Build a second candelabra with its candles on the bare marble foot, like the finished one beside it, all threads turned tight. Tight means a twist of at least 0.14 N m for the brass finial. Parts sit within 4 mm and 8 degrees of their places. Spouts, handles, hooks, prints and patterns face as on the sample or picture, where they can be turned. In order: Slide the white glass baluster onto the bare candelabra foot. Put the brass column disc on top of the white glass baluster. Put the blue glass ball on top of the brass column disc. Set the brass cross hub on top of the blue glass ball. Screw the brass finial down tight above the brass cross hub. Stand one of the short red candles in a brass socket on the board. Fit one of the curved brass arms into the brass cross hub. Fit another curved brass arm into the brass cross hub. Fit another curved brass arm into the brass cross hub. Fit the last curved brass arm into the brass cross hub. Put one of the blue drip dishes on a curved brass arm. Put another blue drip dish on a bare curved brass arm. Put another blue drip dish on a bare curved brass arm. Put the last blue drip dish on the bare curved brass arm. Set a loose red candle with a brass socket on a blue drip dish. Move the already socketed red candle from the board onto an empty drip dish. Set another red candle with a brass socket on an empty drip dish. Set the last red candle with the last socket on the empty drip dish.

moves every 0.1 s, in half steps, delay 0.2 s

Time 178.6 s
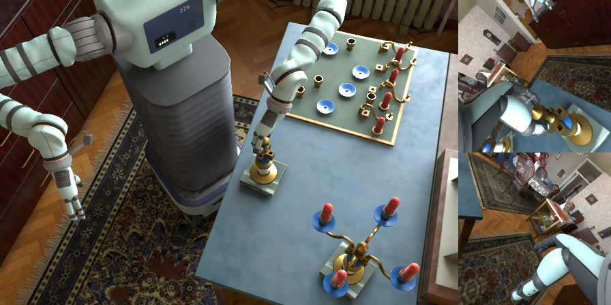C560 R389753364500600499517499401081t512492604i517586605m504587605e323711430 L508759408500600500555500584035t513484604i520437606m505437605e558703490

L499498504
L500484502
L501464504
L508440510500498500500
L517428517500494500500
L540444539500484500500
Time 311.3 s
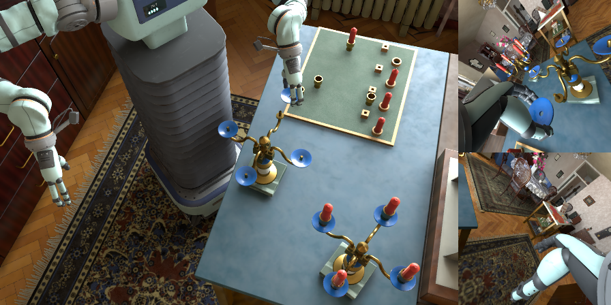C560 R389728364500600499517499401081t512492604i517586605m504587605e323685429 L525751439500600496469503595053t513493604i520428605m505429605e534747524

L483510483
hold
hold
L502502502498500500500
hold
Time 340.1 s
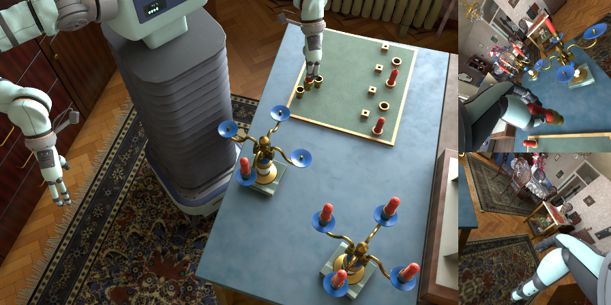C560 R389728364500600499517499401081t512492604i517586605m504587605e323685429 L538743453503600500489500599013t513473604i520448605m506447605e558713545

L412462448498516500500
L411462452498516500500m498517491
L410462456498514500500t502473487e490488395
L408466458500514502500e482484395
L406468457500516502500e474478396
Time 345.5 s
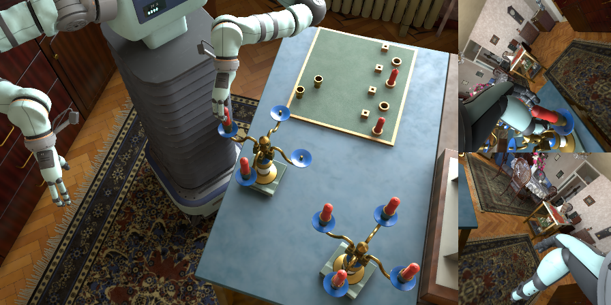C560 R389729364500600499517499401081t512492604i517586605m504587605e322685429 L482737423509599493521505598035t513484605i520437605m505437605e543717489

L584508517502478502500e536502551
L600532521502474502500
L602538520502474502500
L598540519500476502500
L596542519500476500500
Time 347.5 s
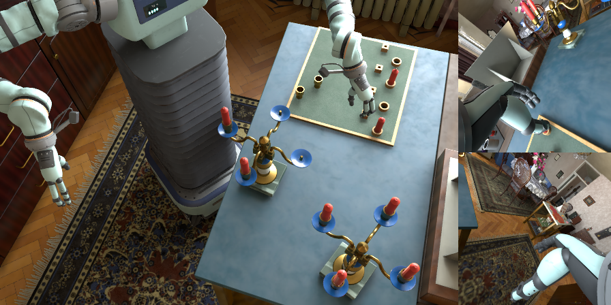C560 R389728364500600499517499401081t512492604i517586605m504587605e322686429 L583771441501600501436500577035t513484605i520437605m505437605e556722532

L577548513500480500500
L553542509500484500500
L530534505498490500500
L512520502
hold
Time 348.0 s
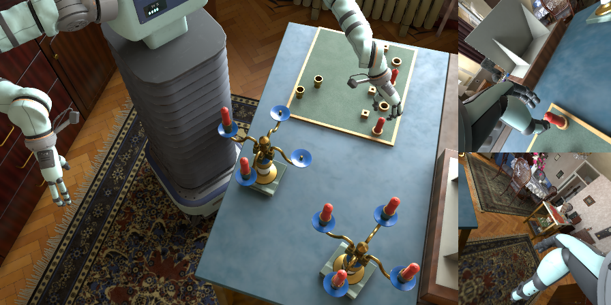C560 R389728364500600499517499401081t512492604i517586605m504587605e322686429 L601783444499600500424499565035t513484605i520437605m505437605e554725526

hold
L498502502
hold
L498502500
L498502500
hold
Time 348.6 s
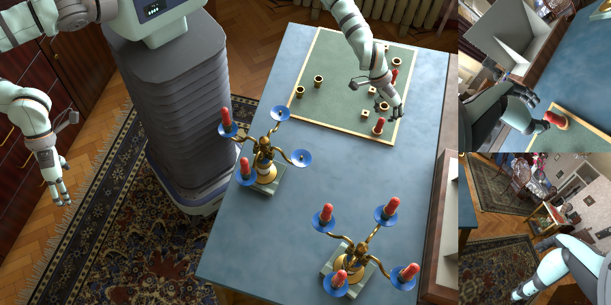C560 R389728364500600499517499401081t512492604i517586605m504587605e322686429 L601783444500600500424500565035t513484605i520437605m505437605e554725526

hold
L500520502500500498500
L500538502501500496500
L500548502
L500554502
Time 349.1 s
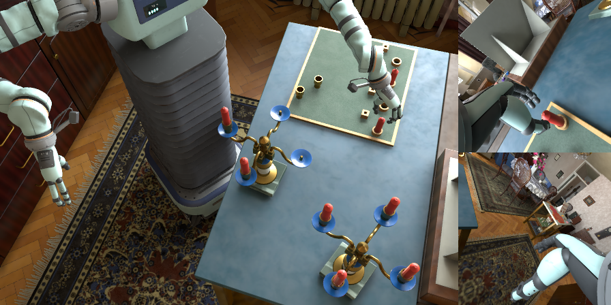C560 R389728364500600499517499401081t512492604i517586605m504587605e322686429 L601787444501600500424501565035t513484605i520437605m505437605e553727525

L502544502
L500530502
L500516502
hold
hold
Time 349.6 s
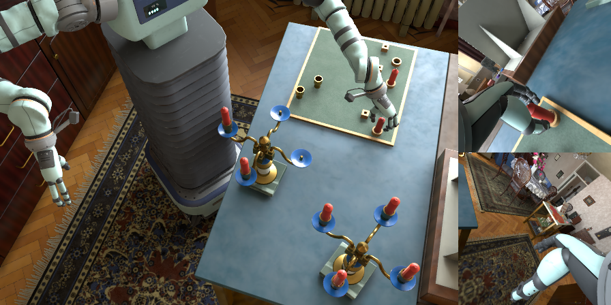C560 R389728364500600499517499401081t512492604i517586605m504587605e322686429 L601797444501600500424501565035t513484605i520437605m505437605e550730521

hold
hold
hold
L502500500
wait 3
Lt500493500i500505500m500505500
hold
Lt500493500i500505500m500505500
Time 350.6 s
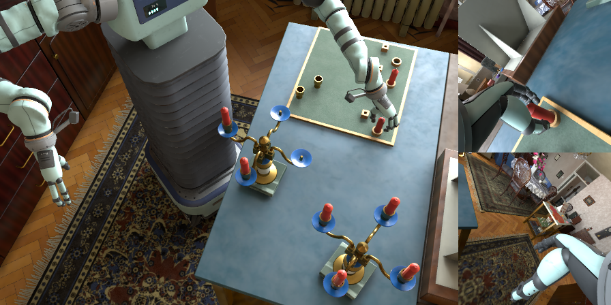C560 R389728364500600499517499401081t512492604i517586605m504587605e322686429 L601797444501600500424501565034t513484605i520437605m505437605e550730521

Lt500494500i500505500m500505500
Lt500495500i500505500m500505500
Lt499495500i500505500m500505500
Lt499494500i500505500m500505500
Lt500497499i500501500m500501500
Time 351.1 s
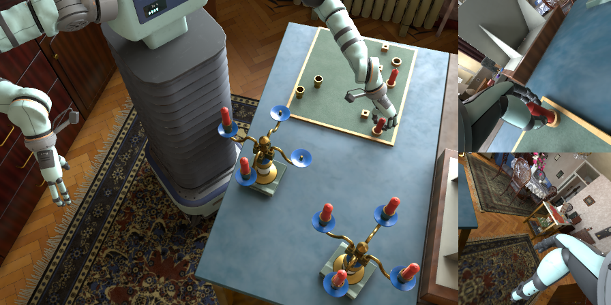C560 R389728364500600499517499401081t512492604i517586605m504587605e322686429 L601797444501600500424501565017t513475605i520445605m505445605e550730521

Lt501487495i499505498m500505497
Lt503476490i498510496m500510495
Lt504470486i497514495m500514493
Lt503472487i497514495
Li497515494m499514493
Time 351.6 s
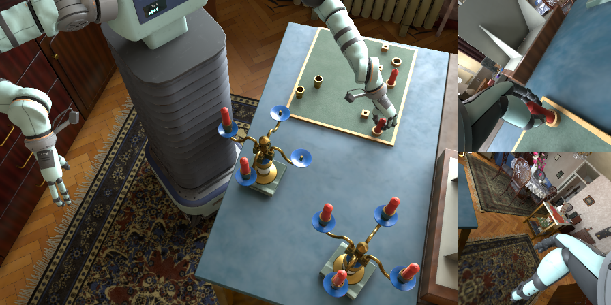C560 R389728364500600499517499401081t512492604i517586605m504587605e322686429 L601797444501600500424501565013t513472604i520447605m505447605e550730521

hold
L500494502
L500478502
L497462506500502500500
L486450510500508500500
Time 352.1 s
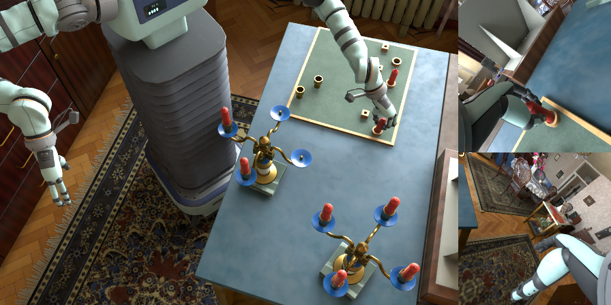C560 R389728364500600499517499401081t512492604i517586605m504587605e322686429 L601796444501600500424501565012t513472604i519447605m505447605e550730522

L472454520500518500500
L458470531500528500500
L447482537500534502500
L442488539500536502500
L442490539500536502500
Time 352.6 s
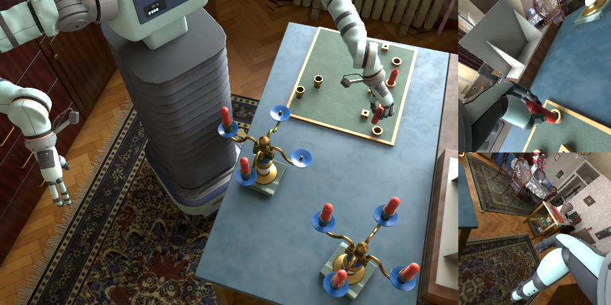C560 R389728364500600499517499401081t512492604i517586605m504587605e322686429 L594785449502600500435501576012t513472604i519447605m505447605e554725537

L442492539500536502500
L441494538500536502500
L441494538500536502500
L442494539500536502500
L442494539500536502500
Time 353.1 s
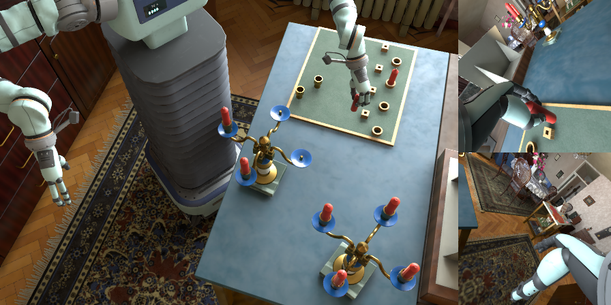C560 R389728364500600499517499401081t512492604i517586605m504587605e322686429 L578781459502600499464501593012t513472604i519447605m505447605e555718552

L442496539502536502500
L442498539502536502500
L442496539500536502500
L442496539500536502500
L442498539500536502500
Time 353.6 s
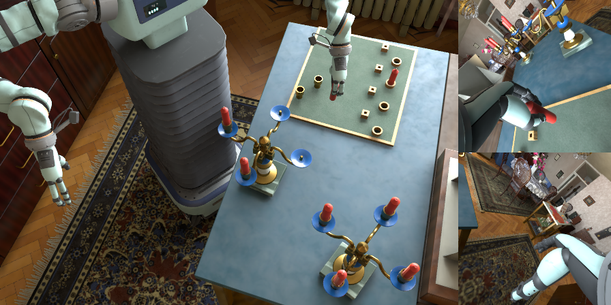C560 R389728364500600499517499401081t512492604i517586605m504587605e323686429 L562779469501600499497501600012t513472604i519447605m505447605e555709561

L442500539500536500500
L443502537500536500500
L447506535502534502500
L456512529502528502500
L470518519500518500500
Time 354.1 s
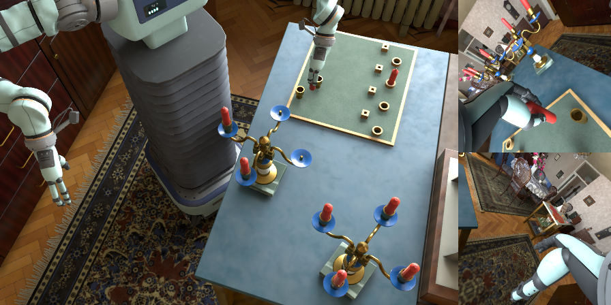C560 R389728365500600499517499401081t512492604i517586605m504587605e323686429 L547779480501600499531500595012t513472604i519447605m505447605e554703566

L484518511500510500500
hold
L498504502
hold
hold
